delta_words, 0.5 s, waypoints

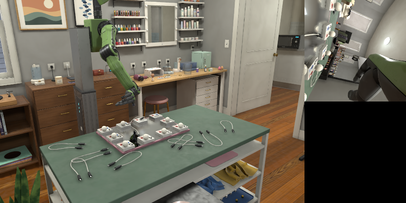R -192 408 1295, -70 17 -70, 64 -28 -71, 12, tips 15 27 124, 15 66 125, 6 44 74, -10 40 66. Base. Camera 1415, -1 29 96, 100 2 0

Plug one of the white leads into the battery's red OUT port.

R right 1 away 1 open 1t500501500i500500500m500500500r500500500 B500500591
